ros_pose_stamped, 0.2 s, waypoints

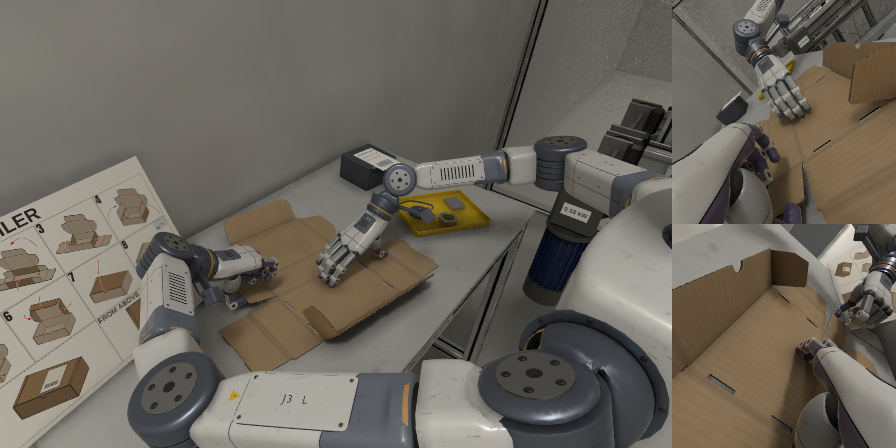R 556 -85 -3, 2 1 -100, 0 100 1, 96, tips 15 -36 106, 22 130 106, 4 131 108, -12 131 104, -31 125 83. L 615 140 25, 1 -32 -95, 0 95 -32, 31, tips 17 -14 108, 16 -77 108, 6 -44 74, -10 -40 66, -22 -39 59. Base. Camera 32 506 675, 59 -57 -57, -66 -75 7
right_pose: {position: {x: 0.5564, y: -0.0847, z: -0.0026}, orientation: {x: -0.001, y: 1.000, z: 0.007, w: 0.012}}
right_gripper: {position: 0.0960}
right_thumb: {thumb_x: 0.0150, thumb_y: -0.0363, thumb_z: 0.1059}
right_index: {index_x: 0.0215, index_y: 0.1297, index_z: 0.1064}
right_middle: {middle_x: 0.0041, middle_y: 0.1307, middle_z: 0.1077}
right_ring: {ring_x: -0.0121, ring_y: 0.1308, ring_z: 0.1042}
right_little: {little_x: -0.0307, little_y: 0.1250, little_z: 0.0832}
left_pose: {position: {x: 0.6150, y: 0.1400, z: 0.0248}, orientation: {x: 0.000, y: 0.987, z: -0.161, w: 0.004}}
left_gripper: {position: 0.0310}
left_thumb: {thumb_x: 0.0167, thumb_y: -0.0143, thumb_z: 0.1076}
left_index: {index_x: 0.0161, index_y: -0.0771, index_z: 0.1075}
left_middle: {middle_x: 0.0062, middle_y: -0.0437, middle_z: 0.0741}
left_ring: {ring_x: -0.0099, ring_y: -0.0399, ring_z: 0.0657}
left_little: {little_x: -0.0216, little_y: -0.0393, little_z: 0.0594}
base: {forward: 0.0000, left: 0.0000, turn_left: 0.000}

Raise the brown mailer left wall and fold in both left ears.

right_pose: {position: {x: 0.5551, y: -0.0908, z: -0.0235}, orientation: {x: -0.001, y: 0.999, z: -0.035, w: -0.001}}
right_thumb: {thumb_x: 0.0160, thumb_y: -0.0333, thumb_z: 0.1089}
right_index: {index_x: 0.0214, index_y: 0.1298, index_z: 0.1064}
right_middle: {middle_x: 0.0029, middle_y: 0.1070, middle_z: 0.1190}
right_ring: {ring_x: -0.0121, ring_y: 0.1308, ring_z: 0.1041}
right_little: {little_x: -0.0304, little_y: 0.1251, little_z: 0.0831}
left_pose: {position: {x: 0.6169, y: 0.1285, z: 0.0366}, orientation: {x: 0.003, y: 0.977, z: -0.214, w: -0.001}}
left_gripper: {position: 0.0255}
left_thumb: {thumb_x: 0.0158, thumb_y: -0.0193, thumb_z: 0.1048}
left_index: {index_x: 0.0161, index_y: -0.0773, index_z: 0.1080}
left_middle: {middle_x: 0.0062, middle_y: -0.0432, middle_z: 0.0745}
left_ring: {ring_x: -0.0102, ring_y: -0.0400, ring_z: 0.0663}
left_little: {little_x: -0.0212, little_y: -0.0394, little_z: 0.0601}
base: {forward: 0.0000, left: -0.0001, turn_left: -0.001}
